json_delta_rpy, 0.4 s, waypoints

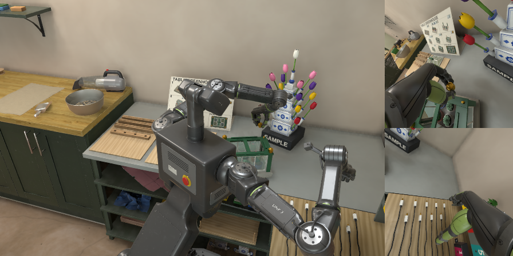R 333 -420 254, 0 0 -100, 100 0 0, 96, tips 15 -12 123, 21 106 124, 4 106 125, -13 107 122, -28 104 102. L 543 71 211, 1 0 -100, -8 -100 0, 17, tips 15 -31 124, 24 -63 125, 6 -63 125, -10 -42 56, -22 -41 51. Base. Camera -652 -739 1065, 57 63 -53, 74 -67 -1

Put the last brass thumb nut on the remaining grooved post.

{"right": {"position": {"x": 0.2, "y": 1.0, "z": -0.1}, "thumb": {"thumb_x": 0.0, "thumb_y": 0.1, "thumb_z": 0.0}}, "left": {"position": {"x": -4.9, "y": -36.8, "z": -10.7}, "rotation": {"roll": -0.1, "pitch": 0.3, "yaw": 4.9}, "grip": 0.02, "thumb": {"thumb_x": 0.8, "thumb_y": -11.2, "thumb_z": -3.1}, "index": {"index_x": -0.9, "index_y": 5.2, "index_z": -1.7}, "middle": {"middle_x": -0.4, "middle_y": 5.2, "middle_z": -2.4}, "ring": {"ring_x": 0.7, "ring_y": 1.0, "ring_z": 0.9}, "little": {"little_x": 0.8, "little_y": 0.9, "little_z": 0.7}}, "base": {"forward": 0.7, "left": -0.3, "turn_left": 0.0}}
